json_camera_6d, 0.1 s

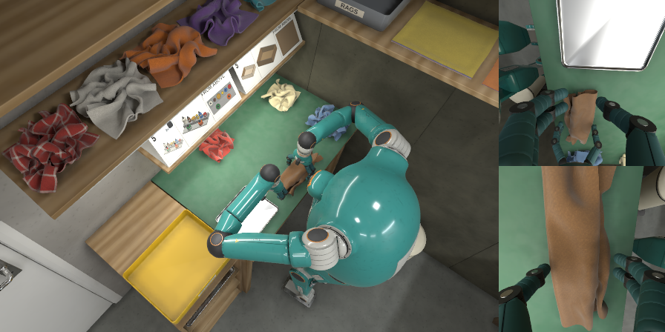R 228 16 1608, -2 51 86, 79 53 -30, 93, tips 0 -56 146, 12 54 147, -12 54 147. L 107 103 1472, 14 32 94, -78 -54 30, 40, tips 0 29 146, 12 -28 147, -12 -28 147. Base. Camera 1422, 1 -51 -86
{"right": {"position": [0.228, 0.016, 1.608], "rotation": [0.615, -0.672, 0.412, 0.789, 0.535, -0.304], "gripper": 0.093, "thumb": [0.000, -0.056, 0.146], "index": [0.012, 0.054, 0.147], "middle": [-0.012, 0.054, 0.147]}, "left": {"position": [0.107, 0.103, 1.472], "rotation": [-0.606, 0.777, -0.172, -0.783, -0.543, 0.304], "gripper": 0.040, "thumb": [0.000, 0.029, 0.146], "index": [0.012, -0.028, 0.147], "middle": [-0.012, -0.028, 0.147]}, "base": [0.000, 0.000, 0.000]}

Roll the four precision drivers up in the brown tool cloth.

{"right": {"position": [0.226, 0.019, 1.615], "rotation": [0.615, -0.672, 0.413, 0.788, 0.535, -0.304], "gripper": 0.094, "thumb": [0.000, -0.056, 0.146], "index": [0.012, 0.054, 0.147], "middle": [-0.012, 0.055, 0.147]}, "left": {"position": [0.108, 0.103, 1.472], "rotation": [-0.606, 0.777, -0.172, -0.783, -0.543, 0.304], "gripper": 0.040, "thumb": [0.000, 0.029, 0.146], "index": [0.012, -0.028, 0.147], "middle": [-0.012, -0.028, 0.147]}, "base": [0.000, 0.000, 0.000]}
